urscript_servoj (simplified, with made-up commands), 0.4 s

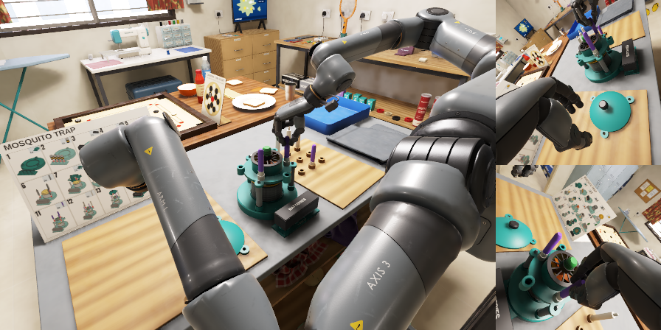R joints 97 49 -82 109 -109 55 -130, 475 81 217, 7 -1 -100, 77 64 5, 4, tips 17 34 123, 24 54 124, 6 56 125, -14 43 57. L joints -19 68 36 116 102 -84 -39, 418 447 205, 0 0 -100, -64 76 0, 45, tips 17 -16 124, 26 -78 125, 6 -78 124, -15 -78 121. Torso joints 603. Base. Camera -22 574 598, 68 -48 -55, -60 -80 -4
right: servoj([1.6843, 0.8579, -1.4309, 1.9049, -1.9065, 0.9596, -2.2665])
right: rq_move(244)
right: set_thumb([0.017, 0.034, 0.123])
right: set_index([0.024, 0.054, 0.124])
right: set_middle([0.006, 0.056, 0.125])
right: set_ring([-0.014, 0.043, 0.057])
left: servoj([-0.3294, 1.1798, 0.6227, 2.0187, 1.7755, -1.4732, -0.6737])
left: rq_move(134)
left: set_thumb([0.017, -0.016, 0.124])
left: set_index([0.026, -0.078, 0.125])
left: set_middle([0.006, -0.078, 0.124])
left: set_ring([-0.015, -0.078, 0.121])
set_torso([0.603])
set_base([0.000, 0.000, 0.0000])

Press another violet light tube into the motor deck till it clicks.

right: servoj([1.6627, 0.8419, -1.4512, 1.8937, -1.9306, 0.9455, -2.2600])
right: rq_move(255)
right: set_thumb([0.020, 0.066, 0.108])
right: set_index([0.023, 0.038, 0.117])
right: set_middle([0.006, 0.038, 0.115])
right: set_ring([-0.014, 0.043, 0.056])
left: servoj([-0.3184, 1.1875, 0.6098, 2.0064, 1.7771, -1.4716, -0.6750])
left: set_thumb([0.016, -0.015, 0.124])
set_torso([0.602])
set_base([0.000, 0.000, -0.0002])
